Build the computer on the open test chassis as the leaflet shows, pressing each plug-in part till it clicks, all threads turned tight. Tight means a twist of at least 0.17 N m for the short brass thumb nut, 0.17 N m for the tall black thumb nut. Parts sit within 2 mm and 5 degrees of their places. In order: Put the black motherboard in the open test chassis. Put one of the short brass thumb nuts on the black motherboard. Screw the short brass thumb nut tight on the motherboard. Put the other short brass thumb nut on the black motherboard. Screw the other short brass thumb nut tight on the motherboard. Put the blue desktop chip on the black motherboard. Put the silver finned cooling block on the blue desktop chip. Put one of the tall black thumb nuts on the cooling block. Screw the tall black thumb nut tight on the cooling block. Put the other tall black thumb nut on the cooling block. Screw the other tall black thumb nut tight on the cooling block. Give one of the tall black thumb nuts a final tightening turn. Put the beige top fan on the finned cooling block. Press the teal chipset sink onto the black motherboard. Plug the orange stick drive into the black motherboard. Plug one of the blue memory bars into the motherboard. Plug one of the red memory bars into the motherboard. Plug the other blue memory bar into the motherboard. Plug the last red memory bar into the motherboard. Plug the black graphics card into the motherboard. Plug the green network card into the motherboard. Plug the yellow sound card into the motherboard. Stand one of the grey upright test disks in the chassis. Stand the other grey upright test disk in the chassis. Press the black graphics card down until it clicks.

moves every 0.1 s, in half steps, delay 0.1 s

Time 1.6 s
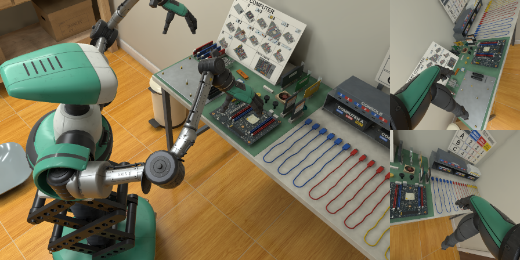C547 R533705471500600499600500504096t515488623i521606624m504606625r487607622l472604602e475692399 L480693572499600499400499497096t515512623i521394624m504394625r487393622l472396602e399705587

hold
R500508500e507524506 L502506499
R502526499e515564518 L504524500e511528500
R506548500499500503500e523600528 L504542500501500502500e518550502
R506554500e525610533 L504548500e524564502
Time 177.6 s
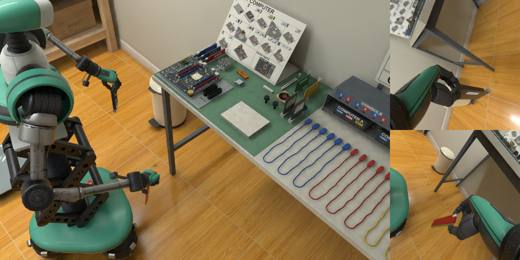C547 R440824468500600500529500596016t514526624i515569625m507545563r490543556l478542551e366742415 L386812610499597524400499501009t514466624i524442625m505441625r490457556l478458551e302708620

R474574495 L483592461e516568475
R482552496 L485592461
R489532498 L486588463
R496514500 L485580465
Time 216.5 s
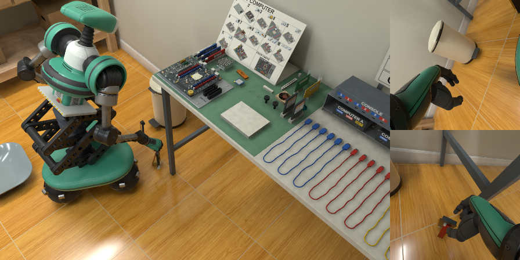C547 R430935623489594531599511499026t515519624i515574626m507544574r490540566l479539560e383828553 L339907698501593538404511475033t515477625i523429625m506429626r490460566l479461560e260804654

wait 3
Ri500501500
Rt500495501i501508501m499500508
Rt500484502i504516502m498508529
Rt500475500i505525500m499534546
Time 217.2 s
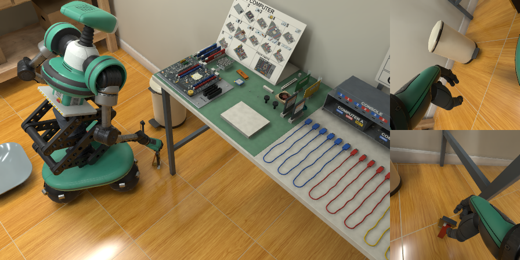C547 R430935623489594531599511499043t515508626i518587627m505546594r490540566l479539560e383828553 L339907698501593538404511475033t515477625i523429625m506429626r490460566l479461560e260804654

Rt500475498i506522498m500557540
Ri505514497m502547522
Rm502529503
Rm501513499
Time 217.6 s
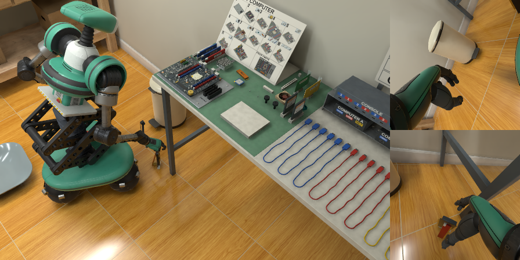C547 R430935623489594531599511499096t515489623i523605624m506601625r490540566l479539560e383828553 L339907698501593538404511475033t515477625i523429625m506429626r490460566l479461560e260804654

hold
hold
hold
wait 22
R500508500502500499500t500506501i500495501m500494500
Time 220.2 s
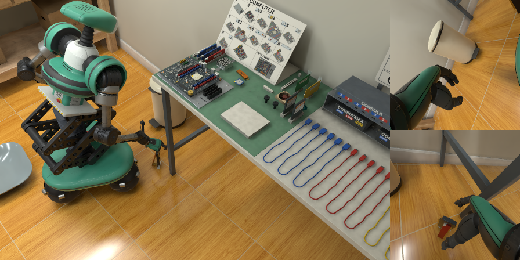C547 R430935623489594531599511499096t515488623i523605624m507606625r490540566l479539560e383828553 L339907698501593538404511475033t515477625i523429625m506429626r490460566l479461560e260804654

R498518501t500509501
R496524501503498501500t500508501i500495500m500494500e511508513
R497526503t500507501i500495500m500494501e521508511
R498530501502498499500i500495500m500494500e521508516
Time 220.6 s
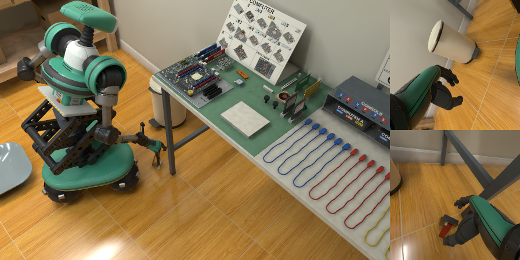C547 R430940623489594532599512500086t515497624i523598625m506599625r490540566l479539560e385830556 L339907698501593538404511475033t515477625i523429625m506429626r490460566l479461560e260804654

R499530503t500506500i500494500m500495500e516510520
R498528501i500495500m500495500e512508521
R498528501500498500500t500504500i500495500m500495500e513508523
R500528500t500504500i500495500m500495500e515508524
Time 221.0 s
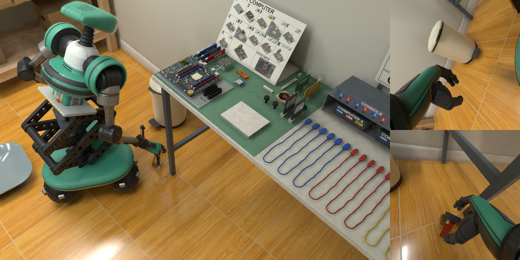C547 R429946624489594533599511501074t515503624i523591625m506592625r490540566l479539560e388832561 L339907698501593538404511475033t515477625i523429625m506429626r490460566l479461560e260804654

R499528498t500505500i500495500m500495500e515508524
R500528500i500495500m500495500e514508527
R500526500t500504500i500495500m500495500
R498528501t500505500i501495500m500495500
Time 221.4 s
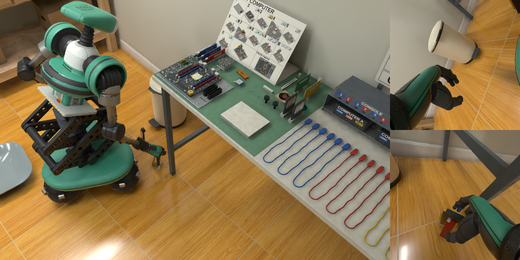C547 R429952623489594533599511502062t515508624i523585625m506586625r490540566l479539560e391833566 L339907698501593538404511475033t515477625i523429625m506429626r490460566l479461560e260804654

R500526500t500502500i500499500m500499500
R500522500t500509500i500496500m500496500r500500498l500500499
R499516498t500503500m500496500r500501500l501500500
Rt500506500i500496500r500500499
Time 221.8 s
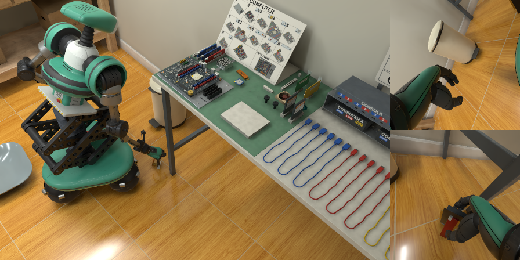C547 R429957623489594533599511502051t515515624i523581625m506581625r490540565l479539559e394834572 L339907698500593538404511475033t515477625i523429625m506429626r490460566l479461560e260804654

R500502500t500499500i500499500r500500501l500500501
hold
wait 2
R503500501t500501500i500499500m500499500
R505500502t500506500i500497500m500497500r500500499l501500499
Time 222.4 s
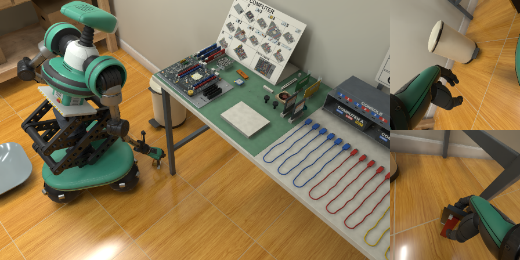C547 R429957623489594533599511502050t515514624i523579625m506579625r490540566l478539560e395835572 L339907698501593538404511475033t515477625i523429625m506429626r490460566l479461560e260804654

R505500502t500502500i500498500m500498500r499500500l501500500
R503500501t500504500i500495500m500495500r499500500
Rt500504500i500498500m500497500r500501500
Rt501512498i500494499m500494498r500500498l500500498
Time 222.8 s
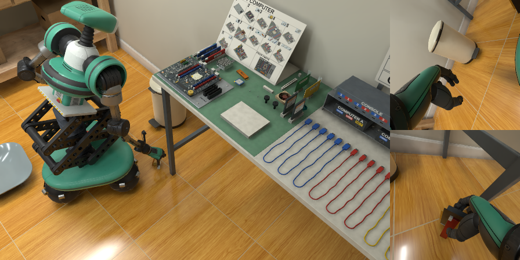C547 R430957624489594533599511502041t515519624i523575625m506575625r490540566l479539560e395835573 L339907698501593538404511475033t515477625i523429625m506429626r490460566l479461560e260804654

Rt500501500i500499500m500499500r501500500l500499500
Rt500505499i500496499m500496499r500500499l500500499
Rt499496501i500499501m500500501r500500501l500500501
Rt500503500i500499500m500499500
Rt500497501m500501501
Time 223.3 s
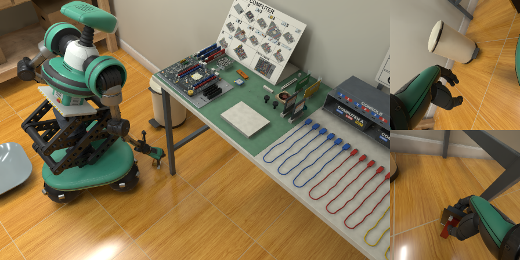C547 R430957624489594533599511502032t515524624i523572625m506572625r490540566l478539560e395835573 L339907698501593538404511475033t515477625i523429625m506429626r490460566l479461560e260804654

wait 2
Rt500506500i500496500m500495500
Rt500506500
Rt500506500m500495500
Rt500501500m500499500
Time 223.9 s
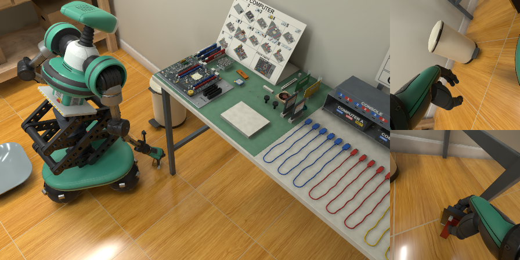C547 R430957624489594533599511502027t515526625i523569625m506568626r490540566l478539560e395835573 L339907698501593538404511475033t515477625i523429625m506429626r490460566l479461560e260804654

Rt500505499m500498499l501500499
Rt500509497i500497499m500496498r500500497l501500497
Rt501511497i500496499m500495498
Ri500496499m500494498r500500497l501500497
Ri499496499r500500497l501500497
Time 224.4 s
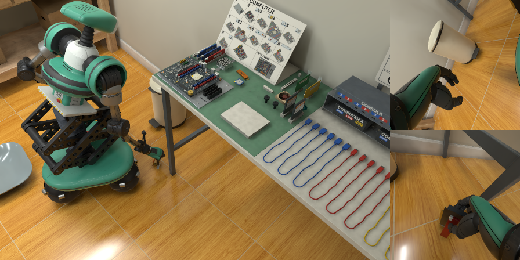C547 R430957624489594533599511502024t515529624i524568625m506568625r490540563l479539557e395835573 L339907698500593538404511475033t515477625i523429625m506429626r490460566l479461560e260804654

Rr500500497
Rr500500497l500500498
Rr500501497l500500498
Rl500500498
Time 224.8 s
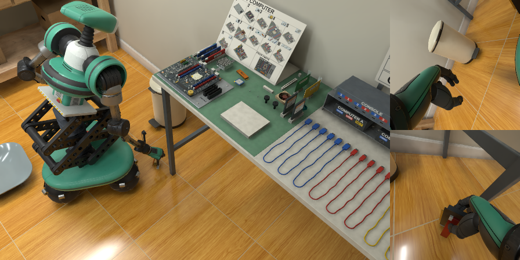C547 R430957624489594533599511502024t515529624i523568625m507567625r490540560l479539554e395835573 L339907698501593538404511475033t515477625i523429625m506429626r490460566l479461560e260804654

Rr500501498l500501498
Rr500501498
Rl500501499
Rr499501499l500501499
Rr499501499l500501499
Rl500501499
Rt500508498r500501499
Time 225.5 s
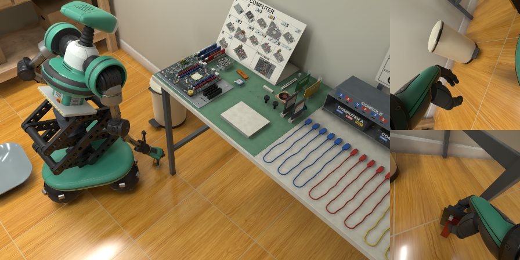C547 R430957624489594533599511502024t515529624i523568625m507567625r490543556l478542551e395835573 L339907698500593538404511475033t515477625i523429625m506429626r490460566l479461560e260804654

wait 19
Ri500496499
hold
hold
hold
hold
Rt501508498
hold
hold
hold
hold
hold
hold
hold
hold
hold
hold
hold
hold
Rt501511497i500495499m499494498l500500501
Rt502519494i499491498m499490496r500500501
Rt502523492i499489497m499488495
Rt502523492i499489497
Rt502523492i499489497r500501499l501500500
hold
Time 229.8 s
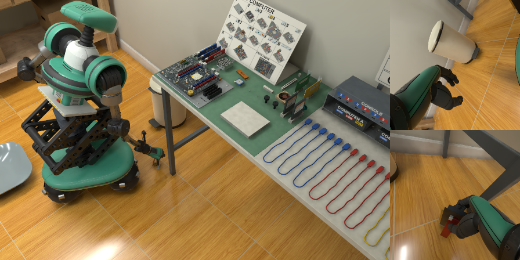C547 R430957624489594533599511502022t515530624i524567625m506567625r490543556l478542551e395835573 L339907698501593538404511475033t515477625i523429625m506429626r490460566l479461560e260804654

Rm500488496
hold
R500496500
R500492500
R500488500i498489497
R500486500m499488495
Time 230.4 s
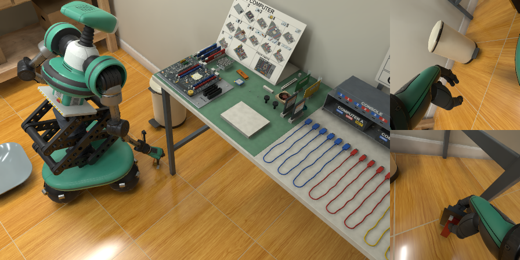C547 R430956624489594533599511502022t515530624i524567625m506567625r490543556l478542551e394834571 L339907698501593538404511475033t515477625i523429625m506429626r490460566l479461560e260804654

R499484498
R502482499
R502480499
R503480501e495494476
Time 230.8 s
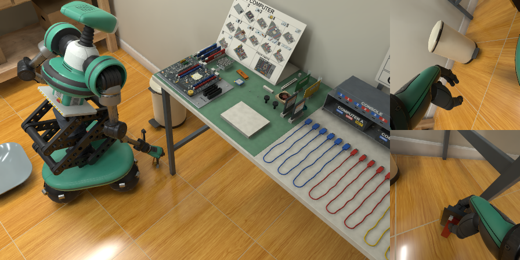C547 R430953624489594533599511502022t515530624i523567625m506566625r490543556l478542551e391834568 L339907698501593538404511475033t515477625i523429625m506429626r490460566l479461560e260804654

R500482500e502494478
R498486501e504496482
R498490501
R500494500
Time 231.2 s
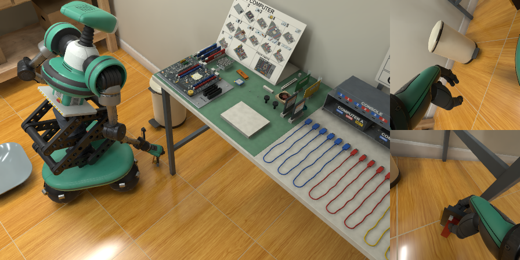C547 R430950624489594533599511502022t515530624i523567625m506566625r490543556l478542551e391833564 L339907698501593538404511475033t515477625i523429625m506429626r490460566l479461560e260804654

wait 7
Rt502523492
hold
hold
hold
